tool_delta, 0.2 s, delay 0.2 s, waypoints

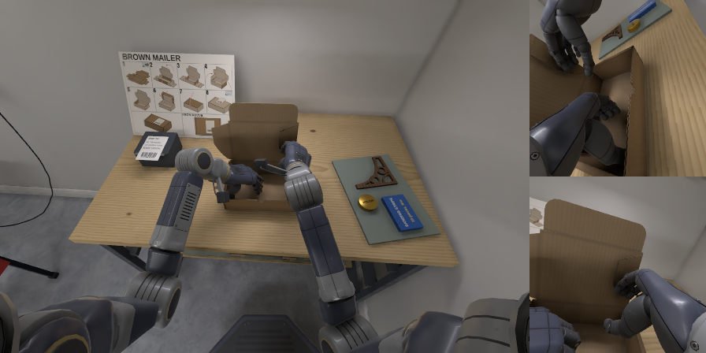R 50 513 464, -28 83 49, 36 -38 85, 51, tips 15 14 124, 22 79 125, 4 81 125, -12 82 122, -27 83 109. L -60 607 400, 0 100 1, -89 0 -46, 67, tips 15 -5 124, 21 -86 125, 4 -87 125, -12 -88 122, -27 -90 109. Base. Head 0 52. Camera 1473, 0 79 62, 100 0 0

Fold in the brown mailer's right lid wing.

R465474459524501482501t500500500i500504500m500501500r500500500 L502502515499501500497t499497500i500501501m500500500r500500500l500501500 B500500500 E497498
